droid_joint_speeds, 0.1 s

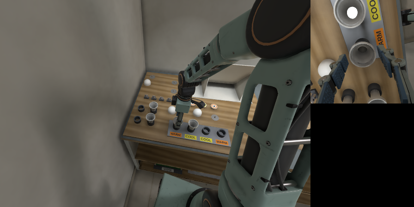R joints -17 24 9 122 -6 35 -68, 396 169 104, 0 0 -100, -99 -15 0, 65. Torso joints 381. Base. Camera -7 161 693, 61 22 -77, 34 -94 0

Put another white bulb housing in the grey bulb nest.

[-0.11, -0.17, 0.06, -0.10, 0.04, 0.26, 0.13, 0.49, 0.000, 0.000, 0.000, 0.00]
